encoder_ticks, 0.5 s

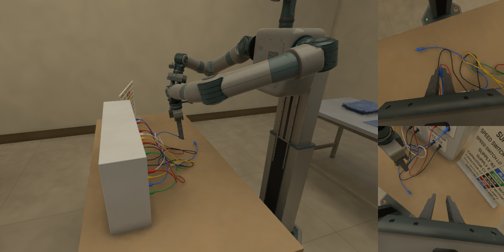R joints 9 65 -5 126 70 -88 6, 493 -420 244, 30 18 -94, 50 -87 -1, 34. L joints 73 -8 -100 73 84 -80 -107, 506 -168 106, -15 2 -99, 15 99 0, 11. Torso joints 905. Base. Camera 826 902 646, -30 -87 -40, -95 32 1
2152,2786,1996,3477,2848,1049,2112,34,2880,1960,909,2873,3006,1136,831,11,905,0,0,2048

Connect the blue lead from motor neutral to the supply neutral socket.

2150,2786,1995,3476,2847,1050,2111,34,2891,1999,949,2912,3030,1141,1104,0,906,0,0,2048
